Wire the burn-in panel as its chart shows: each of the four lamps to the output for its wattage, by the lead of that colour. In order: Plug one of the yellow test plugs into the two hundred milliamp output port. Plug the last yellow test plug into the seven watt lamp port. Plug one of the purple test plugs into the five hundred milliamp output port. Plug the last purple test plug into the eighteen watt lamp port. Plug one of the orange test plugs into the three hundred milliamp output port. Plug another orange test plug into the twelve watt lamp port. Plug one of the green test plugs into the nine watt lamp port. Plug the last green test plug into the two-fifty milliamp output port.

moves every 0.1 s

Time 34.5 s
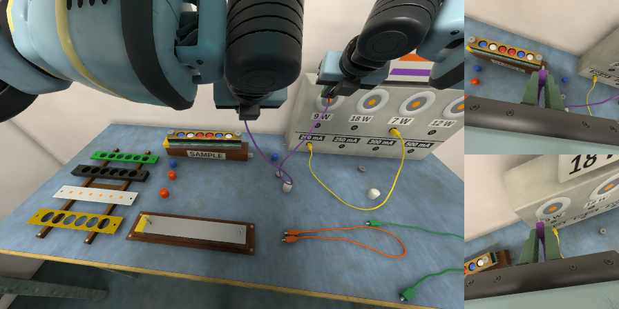C546 R569544354518575563596500473012e619507272 L511544332500571570600500500012e433508293 E500546

B501493496
B501488493
B501484490
B501479488
B502475485
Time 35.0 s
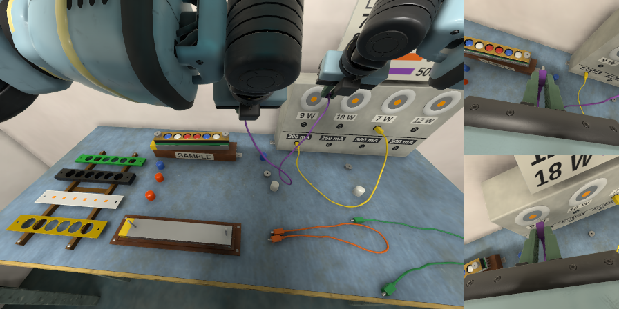C545 R569544354518575563596500473012e618507272 L511544332500571570600500500012e432508292 E500546

B502472483
B503468481
B503466480
B502464479
B502463478
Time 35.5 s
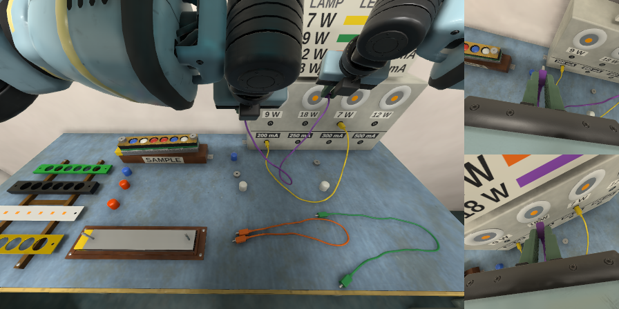C546 R569544354518575563596500473012e617507272 L511544332500571570600500500012e431508292 E500546

B503462477
B503462477
B502462478
B502464479
B502466480
